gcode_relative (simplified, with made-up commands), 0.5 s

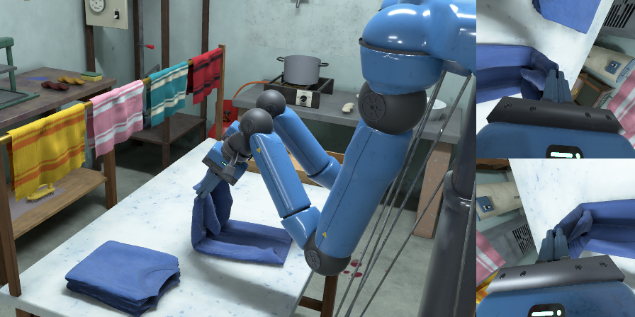R 492 -102 180, 54 3 -84, -84 -4 -54, 6. L 485 50 177, 54 2 -84, 84 4 55, 4. Base. Camera 72 1131 759, 27 -88 -39, -95 -31 5

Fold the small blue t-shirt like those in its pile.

T1 G91 G1 X4.9 Y-2.6 Z0.3 A0.0 B0.0 C0.0 S7.3
T2 G91 G1 X4.3 Y-2.8 Z-0.1 A0.0 B0.0 C0.0 S1.0
M100 (base) -3.3 2.1 0.0
